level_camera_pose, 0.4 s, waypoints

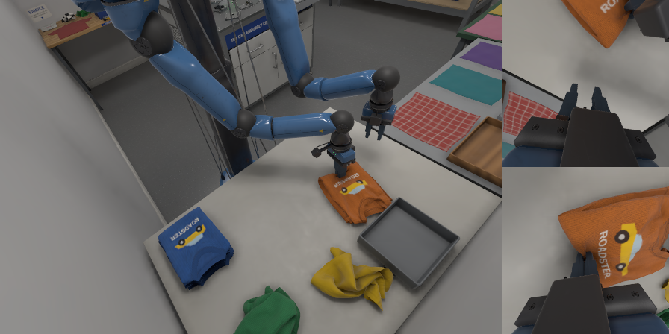R 212 771 538, 7 98 -18, 38 -19 -90, 5. L 344 694 641, 5 100 -6, -85 8 53, 30. Base. Camera 796, -13 78 61, 99 16 0
R553693384507598482538481410005 L586673410505600494415508553030 B500500500

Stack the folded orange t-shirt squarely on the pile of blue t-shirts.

R545666381521590461540456420006
